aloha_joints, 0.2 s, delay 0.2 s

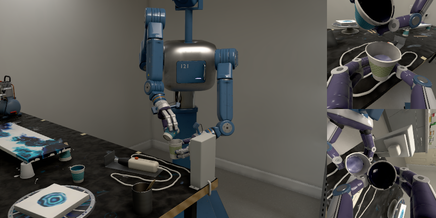R joints 138 -5 123 -27 37 20, 599 -146 171, 69 27 -68, 67 12 73, 40, tips 0 -28 145, 12 28 146, -12 28 146. L joints 102 -18 80 111 -64 -68, 575 -120 77, 17 -92 -34, -98 -18 0, 45, tips 0 31 146, 12 -32 146, -12 -30 147. Torso joints 738. Camera 1845 -261 586, -97 6 -25, 7 100 -1
[1.773, -0.322, 1.392, 1.931, -1.124, -1.194, 0.36, 0.000, 0.031, 0.146, 0.012, -0.032, 0.146, -0.012, -0.030, 0.147, 2.401, -0.092, 2.150, -0.468, 0.640, 0.358, 0.31, 0.000, -0.028, 0.145, 0.012, 0.028, 0.146, -0.012, 0.028, 0.146, 0.738]

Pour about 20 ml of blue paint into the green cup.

[1.773, -0.322, 1.392, 1.932, -1.124, -1.194, 0.24, 0.000, 0.026, 0.145, 0.012, -0.028, 0.146, -0.012, -0.026, 0.146, 2.369, -0.262, 2.217, -0.171, 0.842, 0.133, 0.20, 0.000, -0.023, 0.144, 0.012, 0.026, 0.146, -0.012, 0.025, 0.145, 0.738]
